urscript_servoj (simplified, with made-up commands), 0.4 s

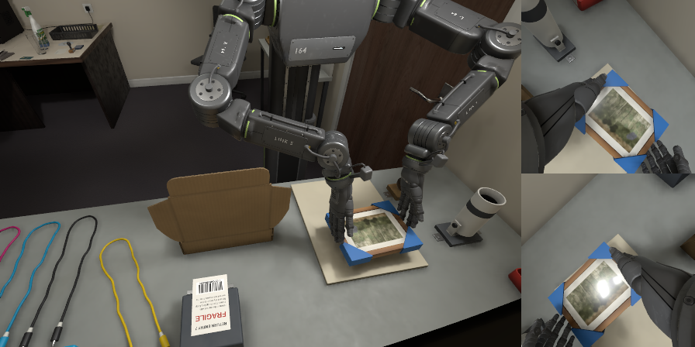R joints 60 29 -86 92 52 -56 150, 534 0 131, 14 81 -57, 34 -58 -74, 25, tips 47 87 62, 23 121 81, 4 129 86, -15 122 82, -34 104 71. L joints 77 39 -110 98 58 -42 161, 532 78 131, 20 -79 -57, -29 -61 74, 25, tips 47 -87 62, 22 -121 81, 4 -129 85, -14 -118 86, -33 -103 72. Torso joints 884. Base. Camera 879 -330 650, -72 14 -68, 19 98 0
right: servoj([1.0468, 0.5010, -1.5093, 1.5986, 0.9124, -0.9835, 2.6210])
right: rq_move(176)
right: set_thumb([0.047, 0.087, 0.062])
right: set_index([0.023, 0.121, 0.081])
right: set_middle([0.004, 0.129, 0.086])
right: set_ring([-0.015, 0.122, 0.082])
right: set_little([-0.034, 0.104, 0.071])
left: servoj([1.3401, 0.6757, -1.9210, 1.7114, 1.0058, -0.7323, 2.8164])
left: rq_move(176)
left: set_thumb([0.047, -0.087, 0.062])
left: set_index([0.022, -0.121, 0.081])
left: set_middle([0.004, -0.129, 0.085])
left: set_ring([-0.014, -0.118, 0.086])
left: set_little([-0.033, -0.103, 0.072])
set_torso([0.884])
set_base([0.000, 0.000, 0.0000])

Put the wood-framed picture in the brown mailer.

right: servoj([1.0463, 0.4936, -1.5097, 1.5958, 0.9093, -0.9859, 2.6266])
right: rq_move(178)
right: set_thumb([0.047, 0.087, 0.063])
right: set_index([0.022, 0.119, 0.083])
right: set_middle([0.004, 0.129, 0.085])
right: set_little([-0.033, 0.102, 0.073])
left: servoj([1.3558, 0.6670, -1.9408, 1.7104, 1.0085, -0.7235, 2.8308])
left: set_thumb([0.046, -0.087, 0.062])
left: set_index([0.022, -0.120, 0.081])
left: set_ring([-0.015, -0.122, 0.081])
set_base([0.000, 0.000, -0.0001])
